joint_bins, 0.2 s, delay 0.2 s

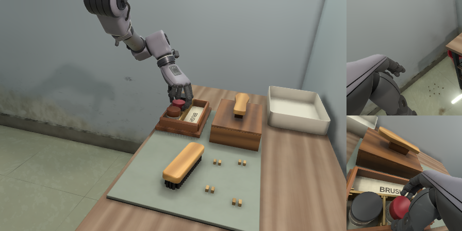R joints 19 -3 40 -36 -80 130, 418 -349 75, 1 -1 -100, -43 -90 0, 54, tips 16 11 124, 23 80 126, 5 80 126, -12 41 59, -28 39 52. L joints 29 -17 56 158 50 -168, 623 -12 218, 0 0 -100, -100 0 0, 96, tips 15 12 123, 26 -105 124, 5 -106 125, -16 -106 122, -40 -102 103. Torso joints 739. Base. Camera -520 -649 479, 86 29 -42, 35 -93 7

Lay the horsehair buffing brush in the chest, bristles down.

128 128 129 128 127 127 141 128 128 128 128 128 128 128 128 128 128 128 128 128 128 129 128 128 128 128 128 128 255 128 128 128 128 128 128 128 128 128 128 128 128 128 128 128 128 128 128 128
